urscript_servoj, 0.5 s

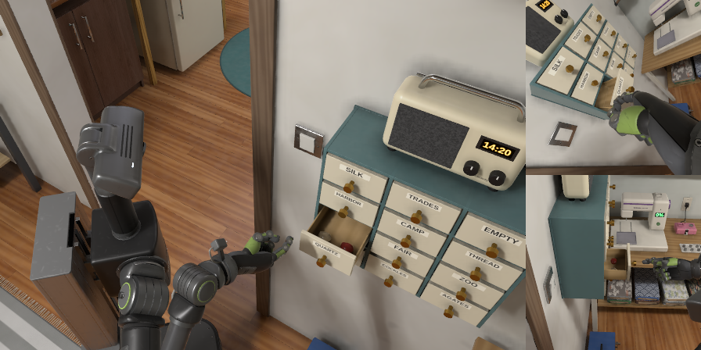R joints 141 106 92 144 107 62 -53, 365 -123 1262, 41 91 -9, 80 -40 -45, 0, tips 33 71 87, 30 104 107, 6 47 62, -12 43 57, -27 42 53. Torso joints 769. Camera 231 -681 2103, 15 65 -75, 98 -22 0
servoj([2.4637, 1.8567, 1.6127, 2.5070, 1.8743, 1.0885, -0.9251])
rq_move(255)
set_thumb([0.033, 0.071, 0.087])
set_index([0.030, 0.104, 0.107])
set_middle([0.006, 0.047, 0.062])
set_ring([-0.012, 0.043, 0.057])
set_little([-0.027, 0.042, 0.053])
set_torso([0.769])

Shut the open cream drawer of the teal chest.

servoj([2.3792, 1.8482, 1.5189, 2.4832, 1.8087, 1.1000, -0.8960])
set_ring([-0.012, 0.043, 0.058])
